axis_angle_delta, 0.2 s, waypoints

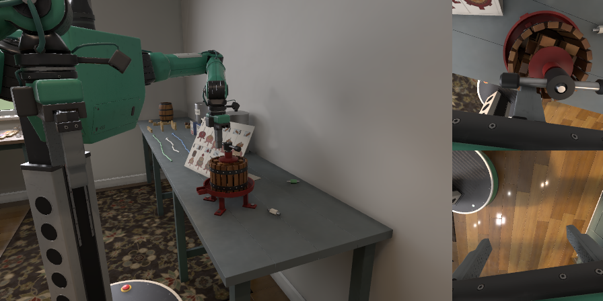R 362 -452 387, 0 0 -100, 81 -58 -1, 110. L 377 267 236, 0 0 -100, 69 -73 0, 0. Base. Camera 683 -772 512, -25 93 -27, 97 25 -3

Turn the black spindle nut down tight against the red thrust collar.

right position: 0.0 0.0 0.0; rotation: 0.60 -0.80 -0.06 0.9
left position: 3.4 2.9 0.0; rotation: 0.29 0.77 0.57 0.4
base: 0.1 -0.1 0.0
